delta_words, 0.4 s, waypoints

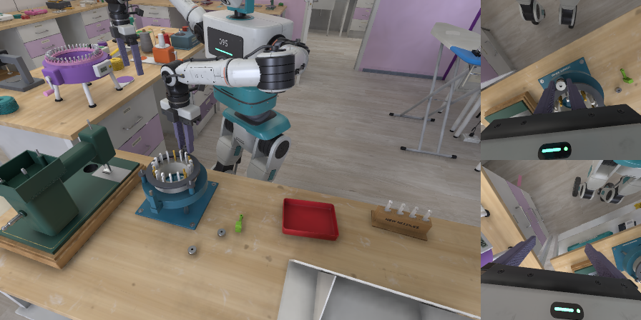R -447 382 1062, 0 100 0, 66 0 -75, 128. L -180 524 696, 0 100 0, 82 0 -57, 30. Base. Camera 685, 1 64 77, 100 -2 0

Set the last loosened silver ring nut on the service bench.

R right 0 L right 0 cw 48 B500500500
